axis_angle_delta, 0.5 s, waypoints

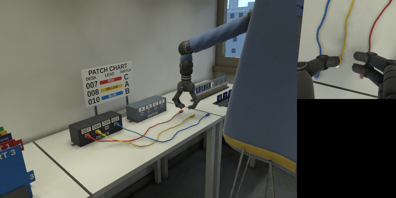R 675 -349 69, 0 2 -100, 97 25 1, 27, tips 0 -26 159, 15 24 160, -15 24 160. Base. Camera -127 712 565, 69 -65 -31, -70 -72 -5

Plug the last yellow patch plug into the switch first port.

position: -0.6 -3.4 -4.5; rotation: -0.08 0.02 -1.00 8.4; gripper: 2.8; thumb: 0.0 -0.1 0.0; index: 0.0 0.0 0.0; middle: 0.0 0.1 0.0
base: 0.0 0.0 0.0
